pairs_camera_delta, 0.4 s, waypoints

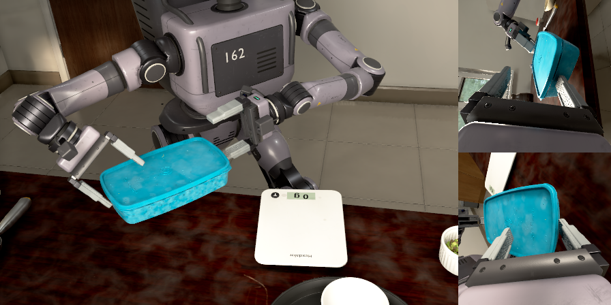R -216 57 1022, 71 61 37, -59 79 -18, 94. L -22 -32 1086, -83 44 -34, 16 78 60, 94. Camera 705, -7 -83 -55

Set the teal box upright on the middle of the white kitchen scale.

R: position x=+67 y=+8 z=-19 rotation rx=+0.5 ry=-0.9 rz=-2.8 grip=-1 | L: position x=+51 y=+7 z=-22 rotation rx=-1.6 ry=-2.2 rz=+1.2
